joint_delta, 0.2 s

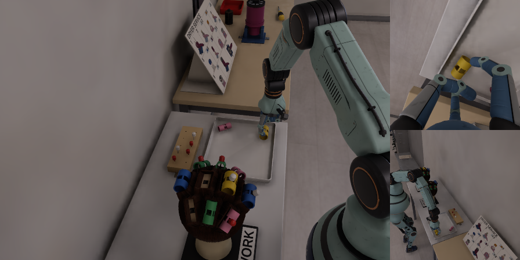R joints 65 57 85 8 36 -72, 222 -525 9, 0 -1 -100, 100 1 0, 58, tips 0 29 102, 36 21 147, -35 21 147. Torso joints 307. Base. Camera 223 491 867, 21 -73 -65, -97 -23 -5

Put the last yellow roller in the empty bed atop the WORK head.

R499508498501493499501i500500500m500500500 B500500500
